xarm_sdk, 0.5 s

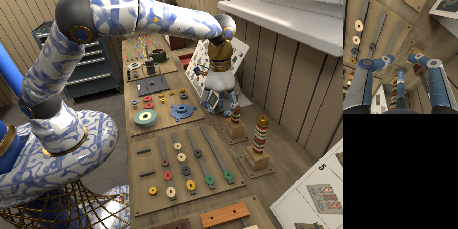R 602 -99 119, -1 -1 -100, 100 0 -1, 36, tips 0 -25 146, 23 14 146, -23 14 146. Base. Camera 393 -598 532, 8 79 -61, 97 -21 -14
arm.set_servo_cartesian([601.9, -99.0, 119.1, -179.4, 0.4, 90.2])
arm.set_gripper_position(216)
arm.move_thumb(0.0, -24.7, 146.2)
arm.move_index(22.8, 13.6, 146.2)
arm.move_middle(-23.2, 13.5, 146.4)
base.move(0.0, 0.0, 0.0)

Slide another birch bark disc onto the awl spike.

arm.set_servo_cartesian([492.8, -102.8, 58.1, -179.4, 0.0, 90.2])
arm.set_gripper_position(335)
arm.move_thumb(0.0, -35.5, 146.2)
arm.move_index(30.9, 17.7, 146.0)
arm.move_middle(-31.2, 17.9, 146.2)
base.move(0.1, 0.0, 0.0)
